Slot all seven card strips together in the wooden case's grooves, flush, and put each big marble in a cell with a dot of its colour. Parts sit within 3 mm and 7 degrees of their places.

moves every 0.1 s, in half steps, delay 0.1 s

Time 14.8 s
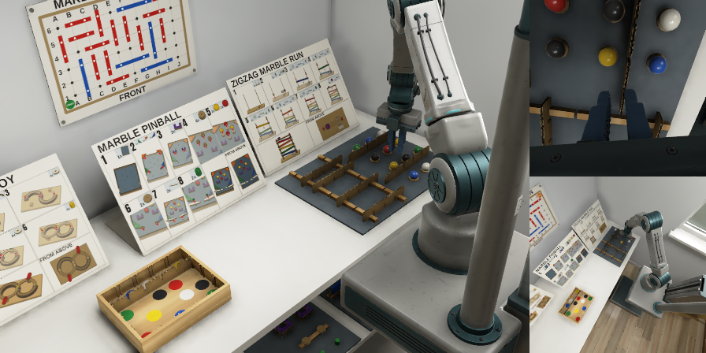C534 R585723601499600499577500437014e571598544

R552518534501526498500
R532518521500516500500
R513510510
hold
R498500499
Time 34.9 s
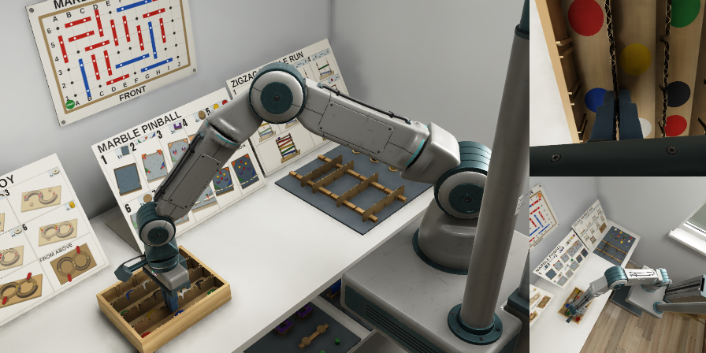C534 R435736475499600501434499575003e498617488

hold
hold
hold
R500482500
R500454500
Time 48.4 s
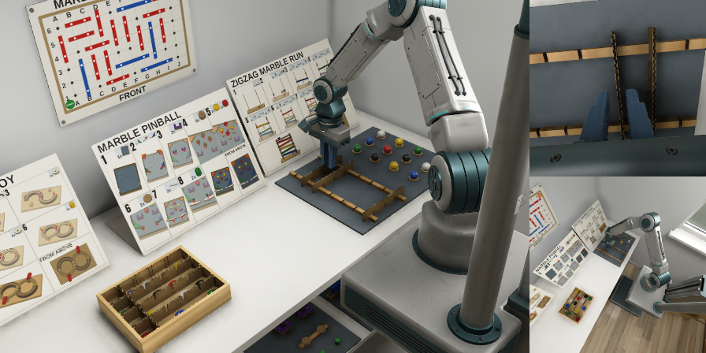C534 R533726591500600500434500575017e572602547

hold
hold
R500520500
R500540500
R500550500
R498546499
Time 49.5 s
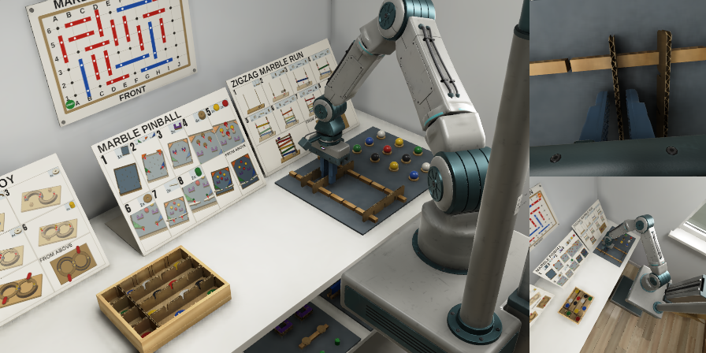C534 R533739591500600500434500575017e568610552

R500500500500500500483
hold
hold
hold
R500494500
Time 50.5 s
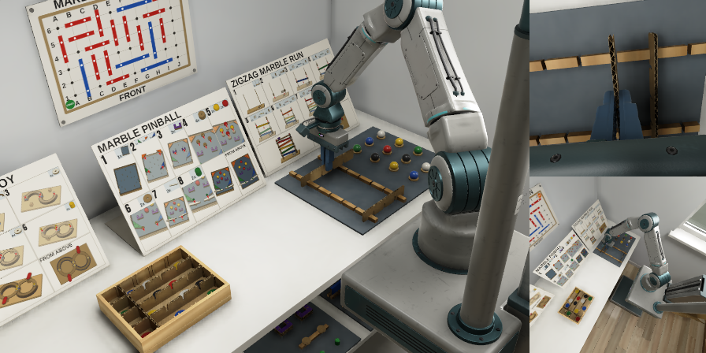C534 R529724588499600500438499578003e569599545

R432472434498528499500
R423490426498532499500
R420496424498532499500
R421500425500530500500
R421502425500530500500
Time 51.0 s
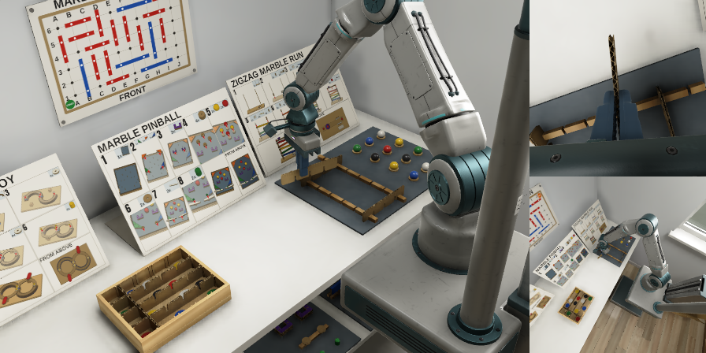C534 R509720569500600500462500593003e553593534

R423502423500532500500
R421500425500532500500
R421500425498532499500
R423500426498532499500
R423500423500532500500
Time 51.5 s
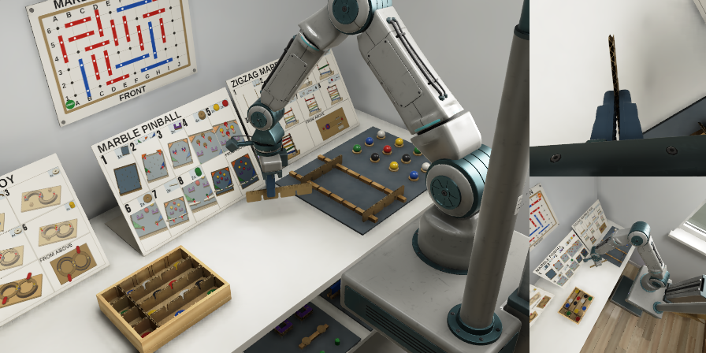C534 R488720548500600500492500600003e536593522

R423500423500532500500
R421500425500532500500
R421502425500530500500
R421502425500530500500
R421500425500532500500
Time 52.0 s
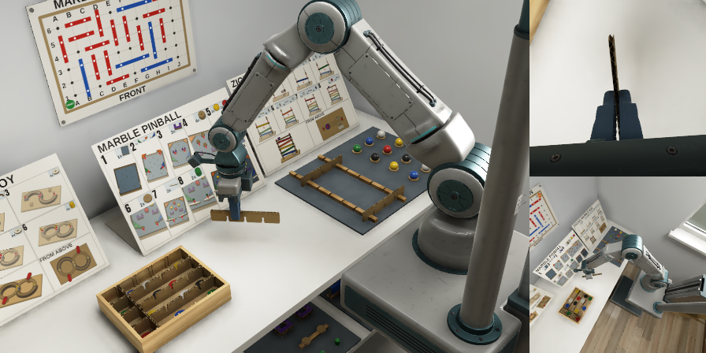C534 R466721527500600500522500598003e521596508

R423500426500532500500
R424500424499532502500
R421500425499532502500
R421500425500532500500
R421502425500532500500
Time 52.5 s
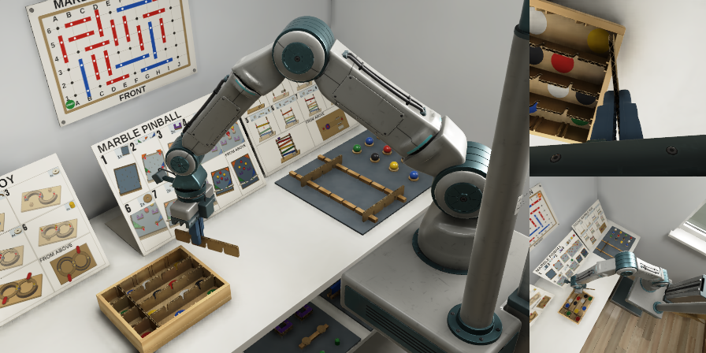C534 R444721507500600500551500586003e508603493

R421502425500532500500
R423504426500530500500
R427506428500530500500
R441516443500524500500
R458522461499516502500
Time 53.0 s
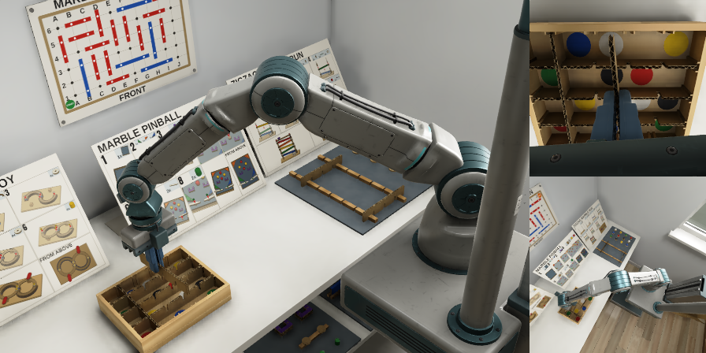C534 R424722487501600500572499569003e498616480

R481516481499508502500
R496504495
hold
hold
R501512503502502501500
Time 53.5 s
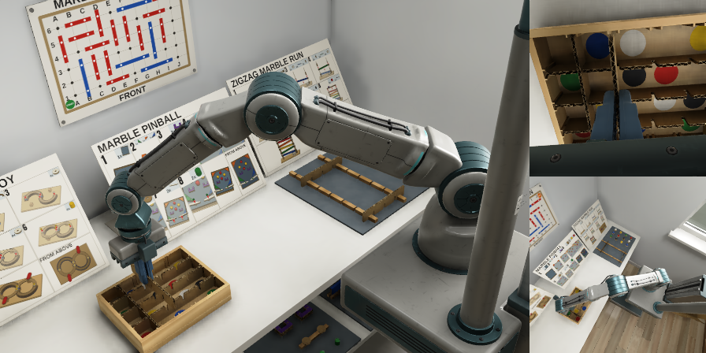C534 R422725485500600500575500566003e496619478

R501524503504502500500
R501528503
R500526500
R500528500
R500534500
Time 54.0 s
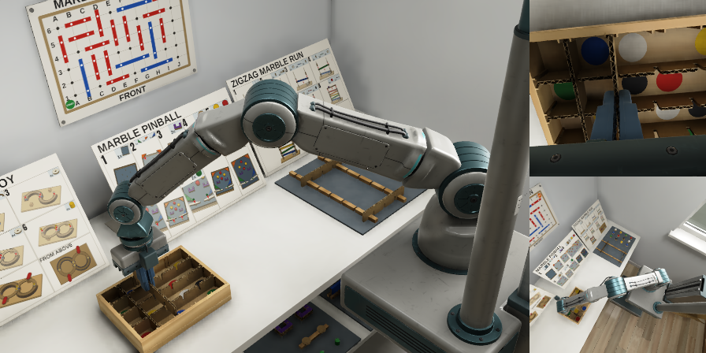C534 R422732485500600502575499566003e494623478

R500532500
R500524500
R500512500
R500504500
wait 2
R500504500500500500511
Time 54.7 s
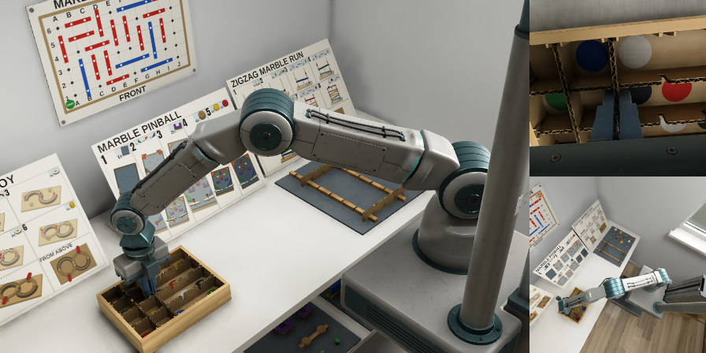C534 R422736485500600502575499566003e493626478

hold
hold
hold
R502484501
R502458501
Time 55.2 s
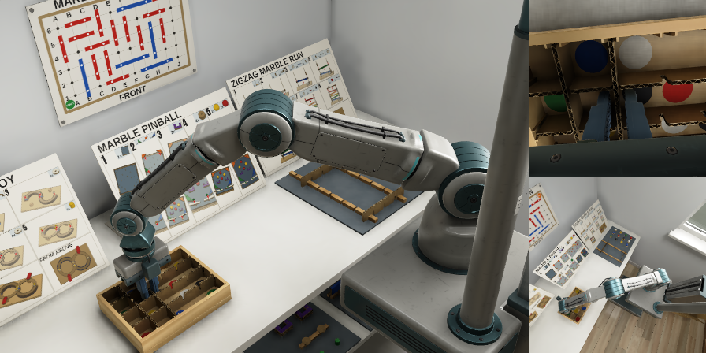C534 R422737485500600502575499566014e493625478

R514442515500494500503
R538444542500482500500
R559462566500474500500
R569480576500472500500
R570492577500470500500
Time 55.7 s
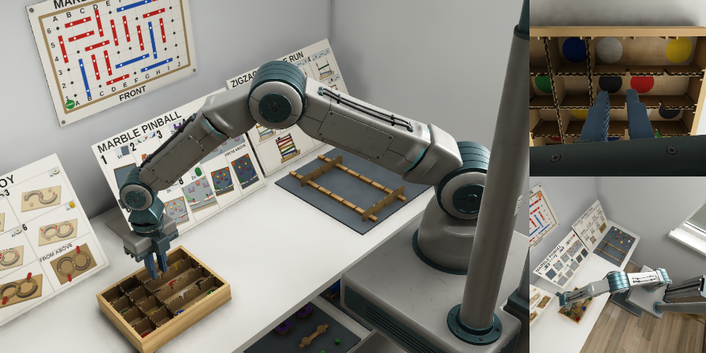C534 R431725496499600502565499576017e501610486

R570498577499470497500
R571498580499470497500
R569498579500470500500
R572498578500468500500
R572498578500468500500
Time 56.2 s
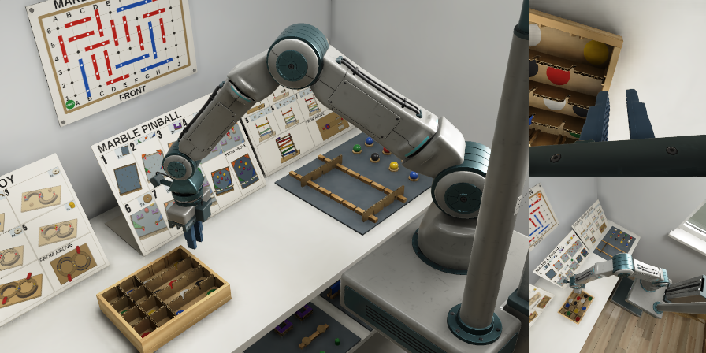C534 R450724517499600501541499591017e512602501

R571498580500470500500
R570498577501470498500
R570498577501470498500
R569500579500470500500
R571500580500470500500
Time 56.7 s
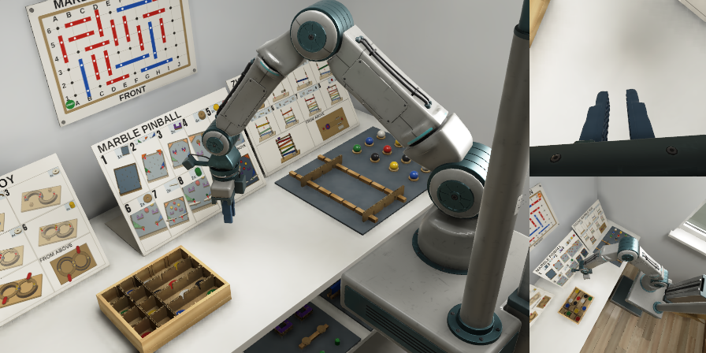C534 R470724538500600501512499599017e524598517

R572498578498470499500
R571496580500470500500
R571498580500468500500
R570498577500468500500
R570500577500470500500
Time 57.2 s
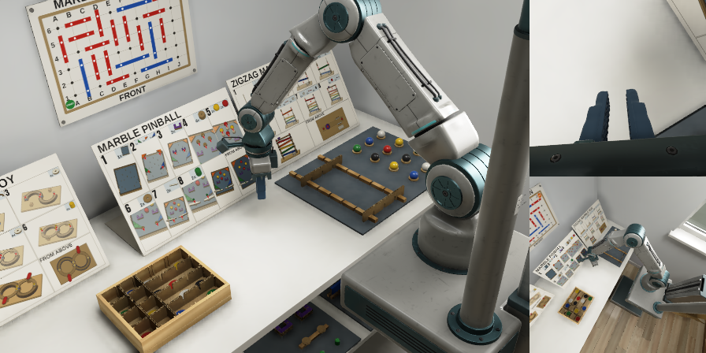C534 R489723560500600500482499598017e540597531

R570498577500470500500
R571498580500470500500
R571498580500470500500
R572500578500470500500
R572500578500470500500
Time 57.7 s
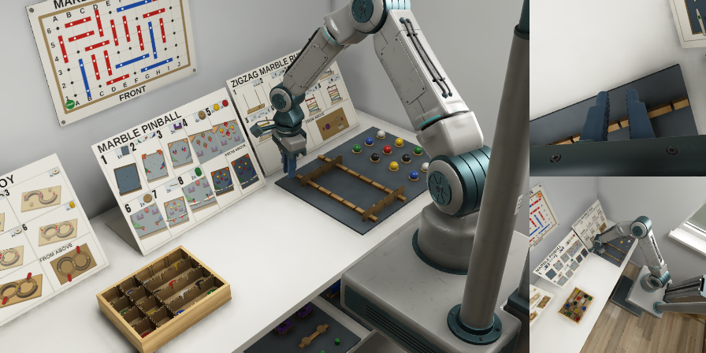C534 R509723581500600500455500589017e556600542

R570502577500470500500
R562510568500472500500
R545520550502480501500
R526520530503488499500
R511510513
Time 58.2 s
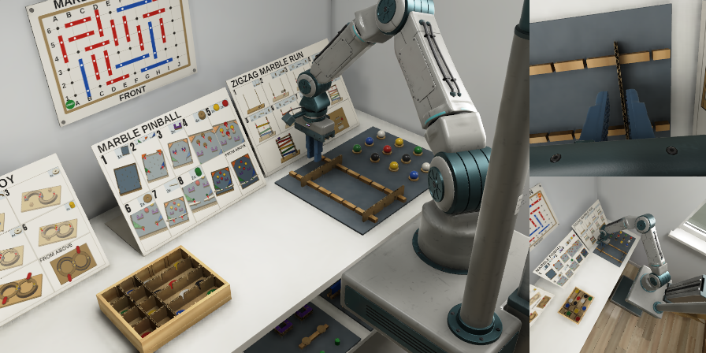C534 R525726599500600500435500576017e567607550

hold
R500498500500500500500
hold
hold
R498520499
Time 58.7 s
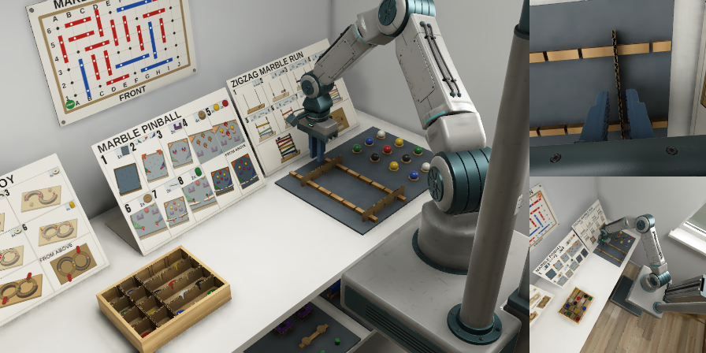C534 R525726600500600500434500575017e568607550

R498540499
R500550500
R499546502
R498538499
R500528500
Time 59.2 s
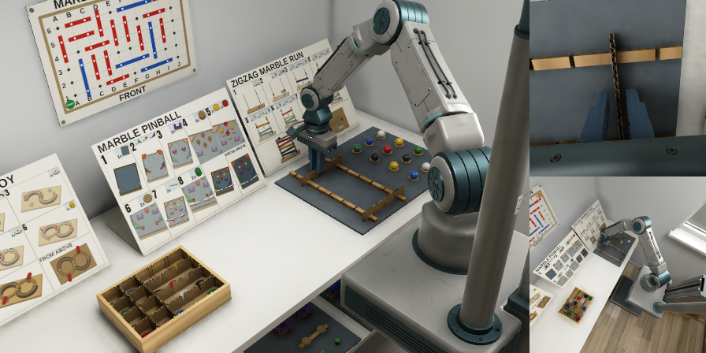C534 R525738599500600500434500575017e565615554

hold
R500504500
R500500500500500500483
hold
hold
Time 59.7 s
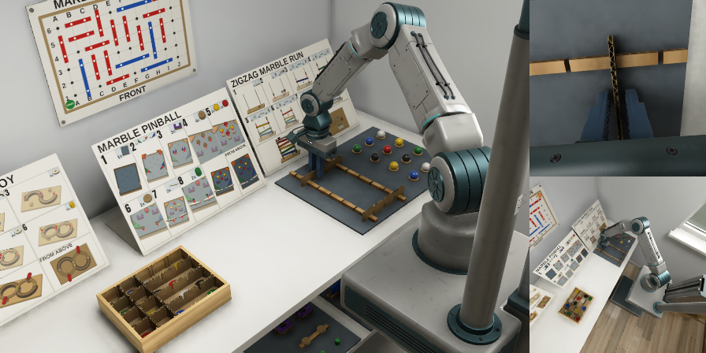C534 R525739600500600500434500575003e565616555

hold
R501496498
R501470498
R498440496e517464483
R486420485500506500500
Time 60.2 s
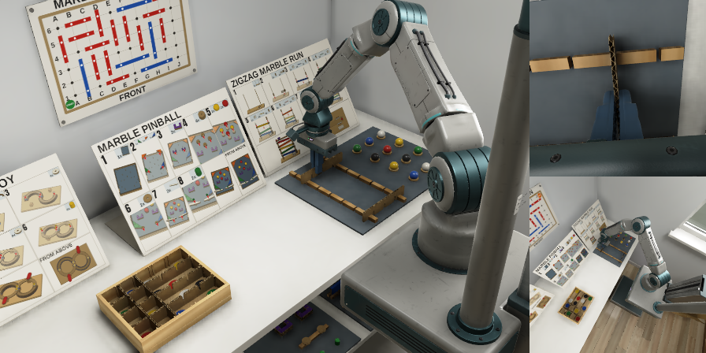C534 R525733599500600500434500575003e567611553

R472418469500514500500
R450442444498522499500
R435472426498530499500
R427492419498534499500
R427498419500534500500
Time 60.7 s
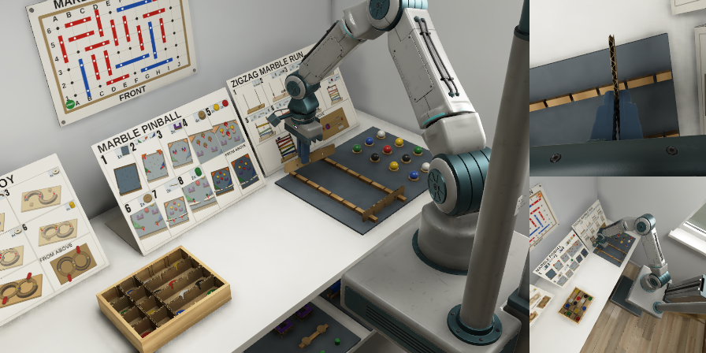C534 R511720584500600500453500588003e558599542

R426500418500534500500
R427500416498534499500
R428500417498534499500
R428500417500534500500
R428500417500534500500
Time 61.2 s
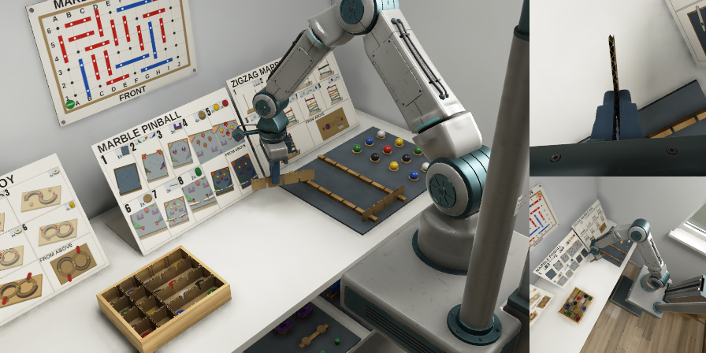C534 R491720561500600500484500599003e541596530

R427500416500534500500
R428500417500536500500
R427500419500534500500
R427500419500534500500
R428502417500534500500
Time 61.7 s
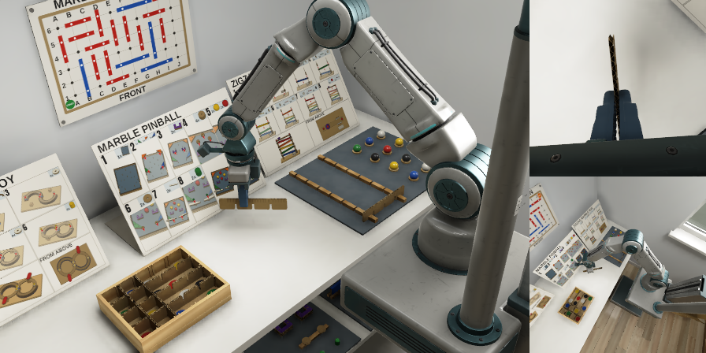C534 R471720539500600500517500599003e525596515

R427502416499534502500
R428500417499534502500
R428500417498534499500
R427500419500534500500
R426502418500534500500
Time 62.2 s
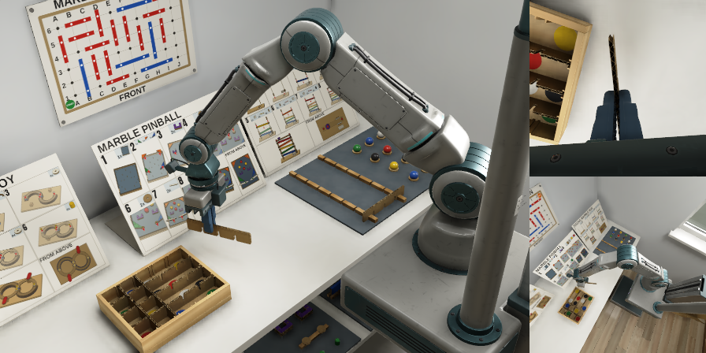C534 R451721516500600500548500588003e512601500

R428500417500536500500
R428504417500536500500
R431508421500532500500
R444516438500526500500
R461522456499518502500
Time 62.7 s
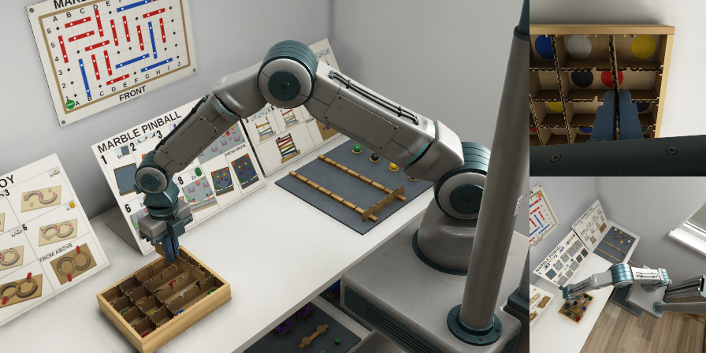C534 R432722495500600500572499569003e501610485

R482516480499510502500
R494504494
hold
hold
R502512501503500499500
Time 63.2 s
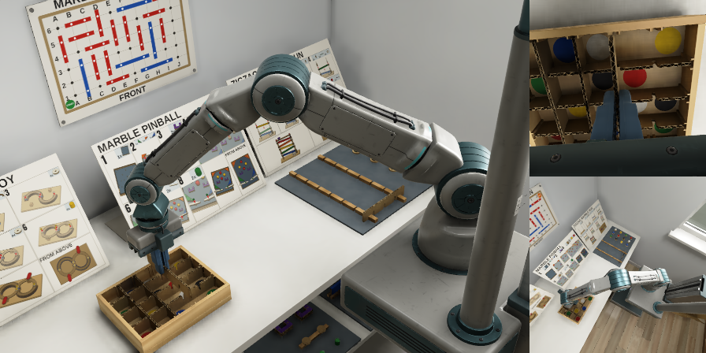C534 R430724492500600500575500566003e500613483

R503524502
R502526501
R502524501
R500530500
R500534500
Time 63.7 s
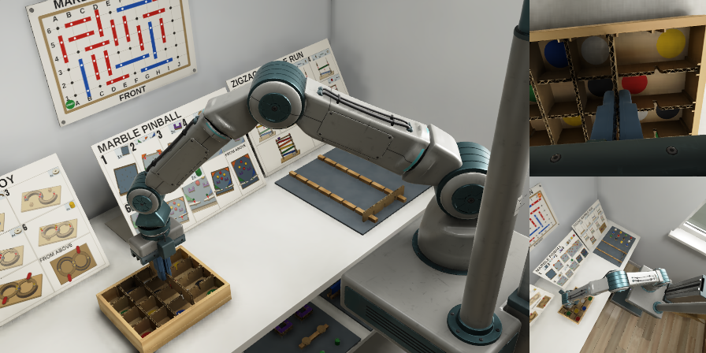C534 R430731493500600501575499566003e498617483

R500530500
R500522500
R500512500
hold
hold
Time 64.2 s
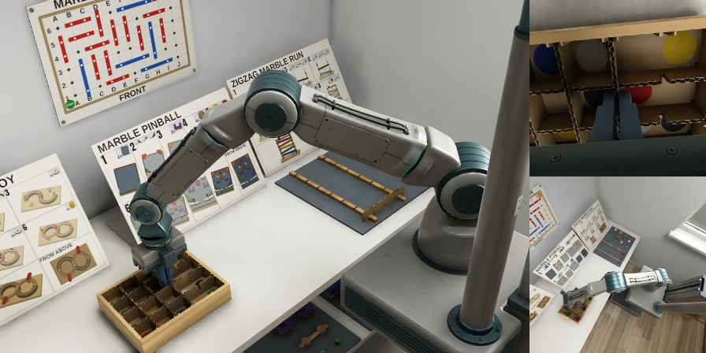C534 R430736493500600501575499566003e496620483

R500504500500500500511
hold
hold
hold
R502482501
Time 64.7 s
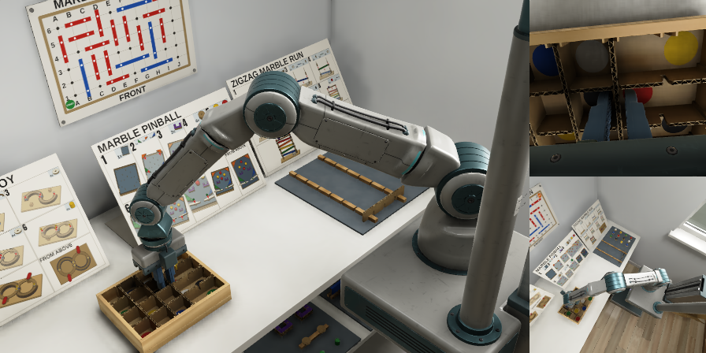C534 R430737493500600501575499566014e496620483

R502454501
R522440511500492500503
R554446527500482500500
R580464541500474500500
R593480547500468500500
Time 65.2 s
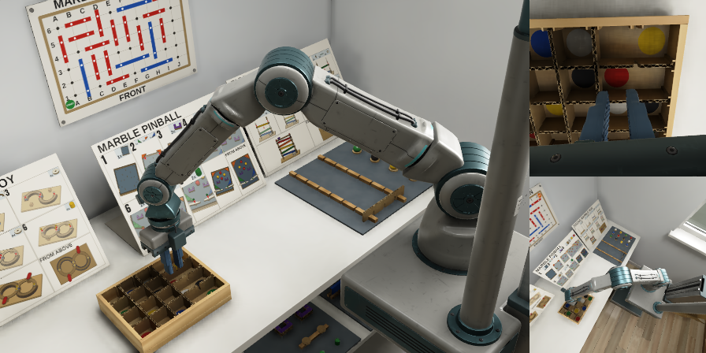C534 R440725498499600501567499574017e504606487

R598492547500466500500
R598498547501466498500
R598500550501466498500
R597498549500468500500
R597498549498468499500
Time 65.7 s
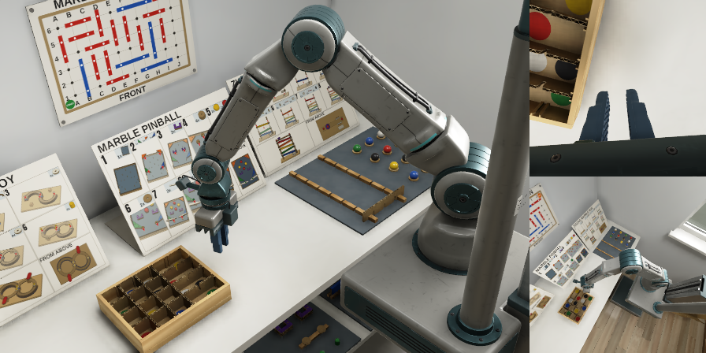C534 R467724511499600501540499592017e518594498

R598498547499466497500
R599500548501466498500
R598498547500468500500
R597498549500468500500
R597498549501468498500
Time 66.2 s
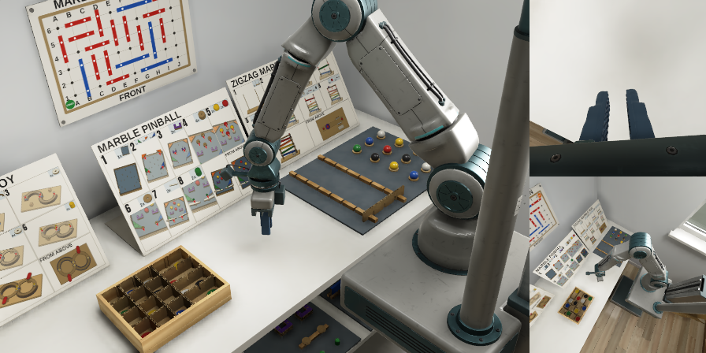C534 R494723524499600501509499600017e533587510

R597498549501468498500
R597500549498466499500
R598500550498466499500
R598498550500468500500
R598498547500468500500
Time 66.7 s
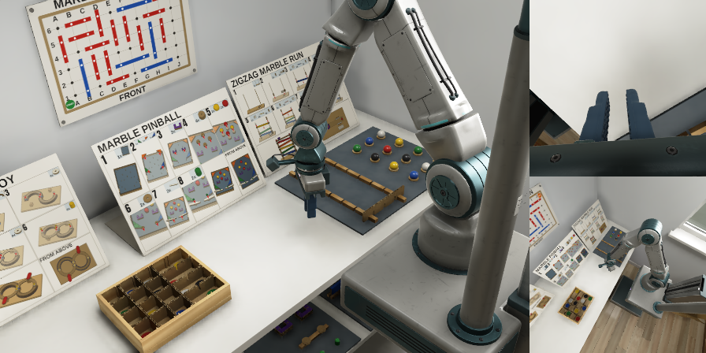C534 R521723537500600500478500597017e551583520

R598498547500466500500
R597498549501466498500
R597498549501468498500
R598500547500468500500
R598504547500468500500
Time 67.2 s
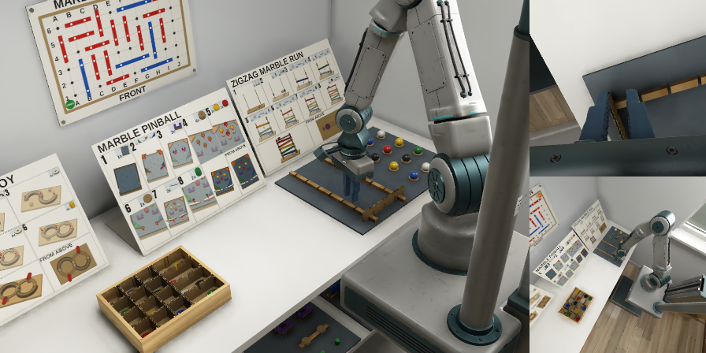C534 R547723550500600500448500586017e573582528

R586510543500472500500
R562518533500478500500
R537518520501486498500
R515510509501494498500
hold
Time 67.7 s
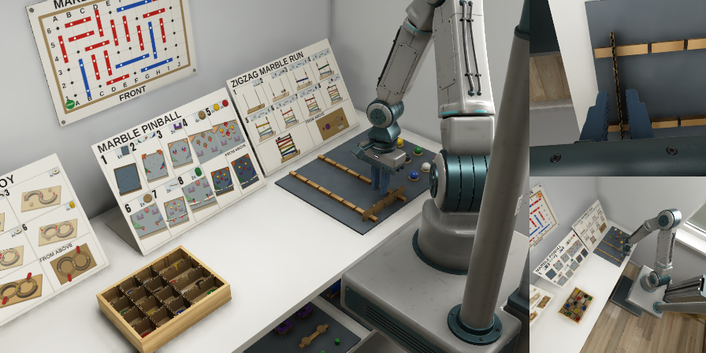C534 R562726557500600500434500575017e585586533

hold
R499520497
R499540497
R498548499
R500546500
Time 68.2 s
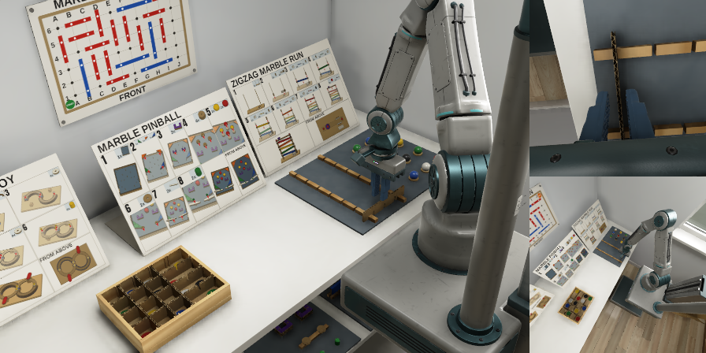C534 R562733557500600500434500575017e580590538

R500536500
R498526499
R500514500
hold
hold
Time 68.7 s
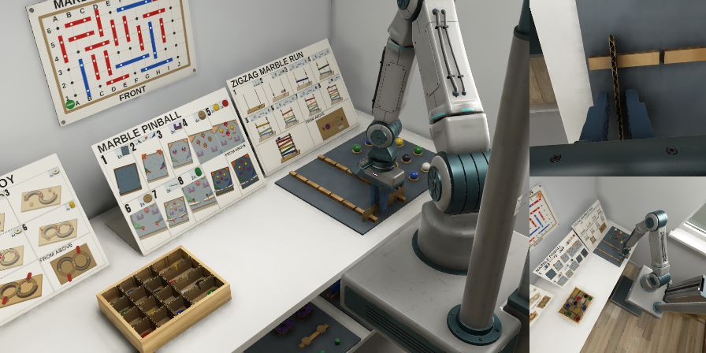C534 R562739557500600500434500575017e575595542

R498500499500500500483
R498500499
hold
hold
R500494500
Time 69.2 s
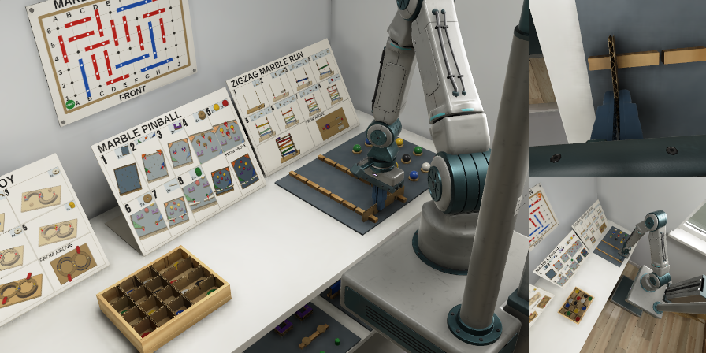C534 R562739557500600500434500575003e575595542

R500472500
R498444499
R485424493500506500500
R468420483500512500500
R440440471500522500500
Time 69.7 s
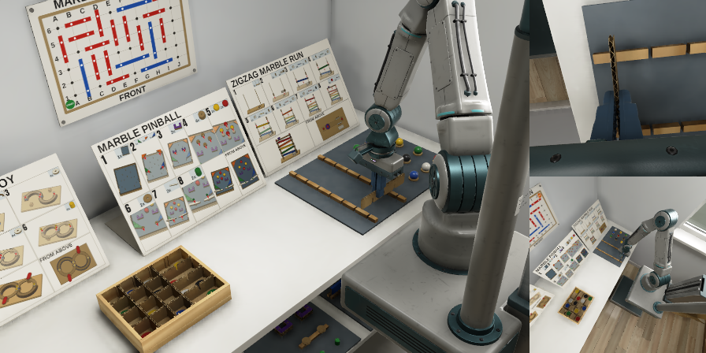C534 R559724555500600500438500578003e582584531

R416468461499530502500
R405490457497534501500
R403498456498534499500
R406500455500534500500
R406500455500534500500
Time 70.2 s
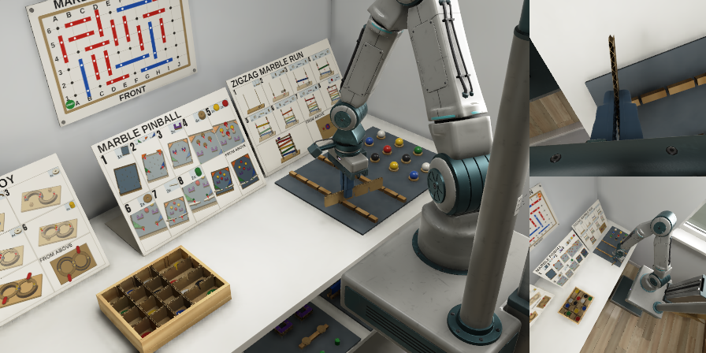C534 R534720544500600500464500593003e564581523

R406500455499534502500
R403502456499534502500
R404502454500536500500
R404500454500536500500
R406500455500534500500
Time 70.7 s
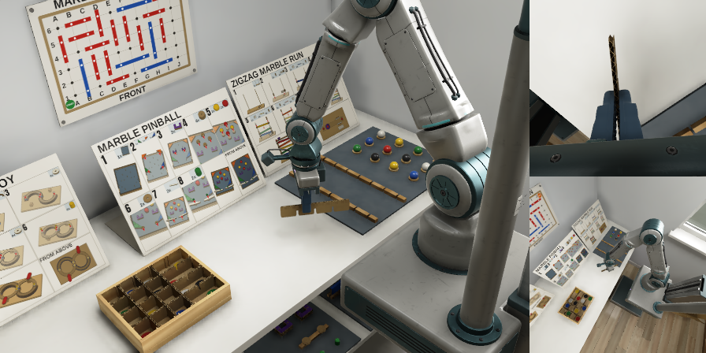C534 R508720532500600500497500600003e544583515

R405500457500534500500
R405500457499534502500
R404500454499534502500e446520473
R406500455500534500500e446522470
R406500455500534500500
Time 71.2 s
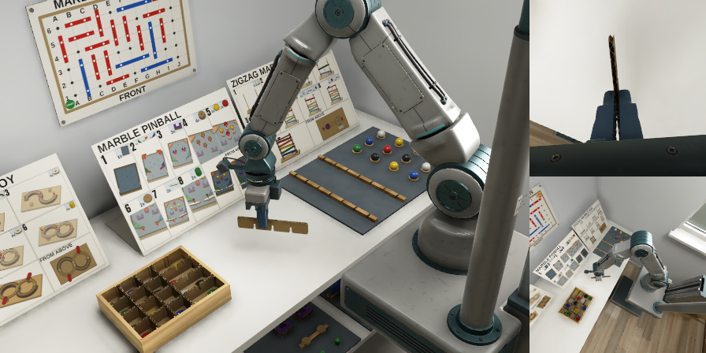C534 R481720520500600500530500596003e528588506

R404500454500534500500
R405500457499536502500
R405502457499536502500
R406502455500534500500
R406504455500534500500
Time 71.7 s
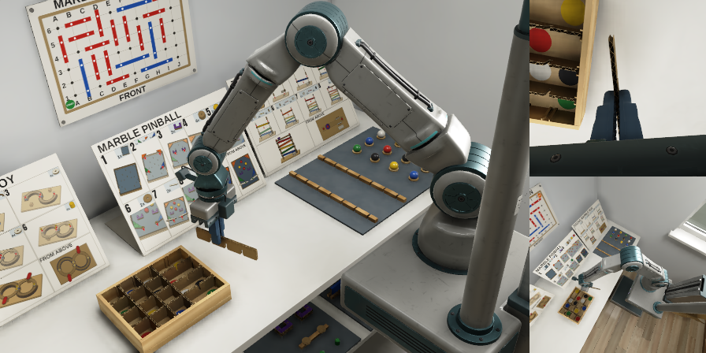C534 R455721507500600500559500580003e514597496

R409508457500532500500
R429516467500526500500
R452522478502518501500
R477514488501508503500
R492504498
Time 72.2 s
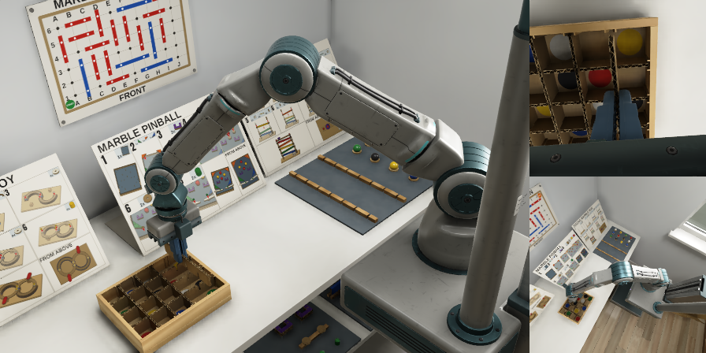C534 R438724499500600500575500566003e504607489

hold
hold
R502512501
R501524503501502498500
R501528503
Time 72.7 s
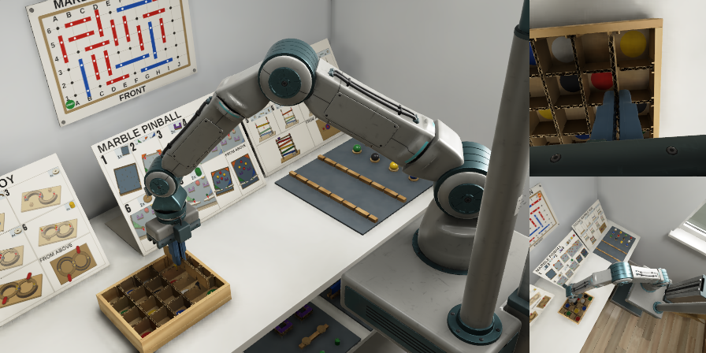C534 R438727500500600500575500566003e503609489

R500526500
R502528501
R502532501
R500532500
R500524500
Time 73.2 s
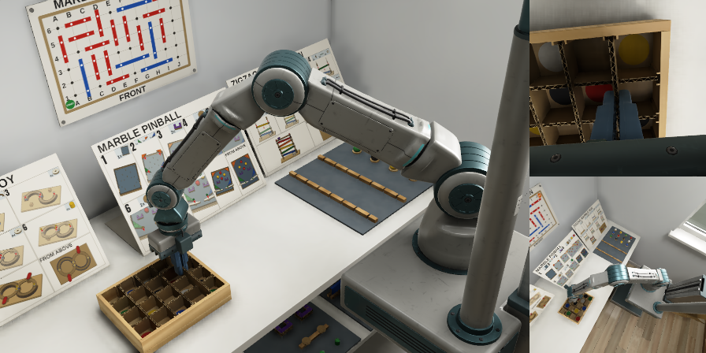C534 R438735500501600501575499566003e500614489

R500514500
hold
hold
R500502500500500500511
hold
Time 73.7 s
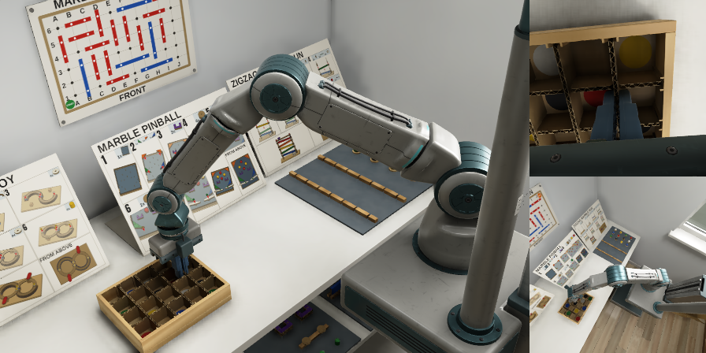C534 R438736500500600501575499566014e499615490

hold
hold
R500484500
R500458500
R517442515500500500524
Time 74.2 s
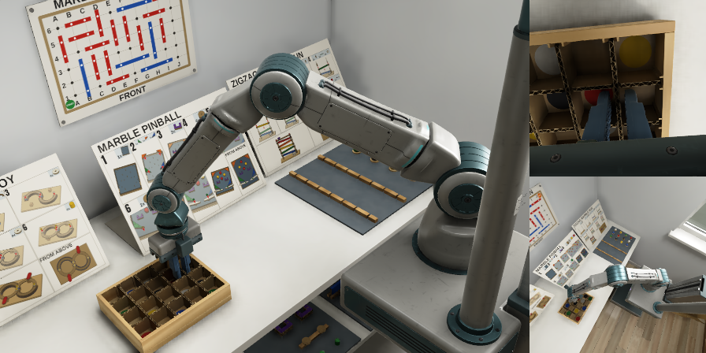C534 R438733500500600501575499566014e501613489

R545448538
R564464560
R575484569
R579496571
R578500572
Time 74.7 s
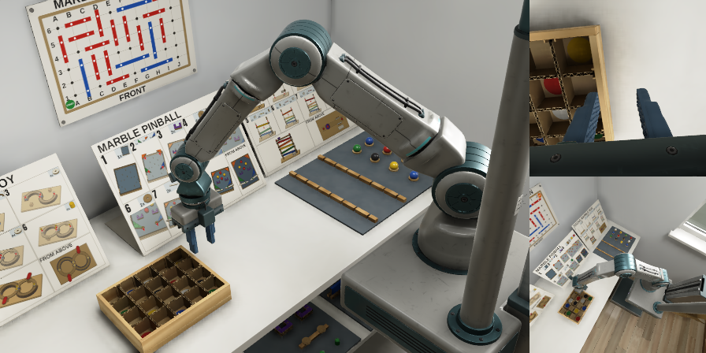C534 R455725515500600500575500566038e512600498

R578502572
R579502571
R579502571
R579502571
R578502572
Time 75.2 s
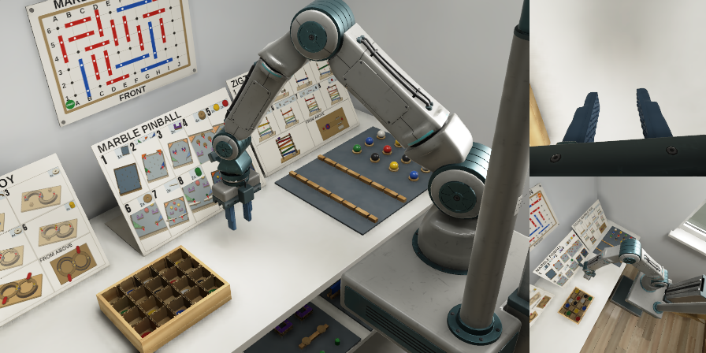C534 R477725534500600500575500566038e522595510

R578500572
R579502571
R577502570
R577502570
R578500572502500501500
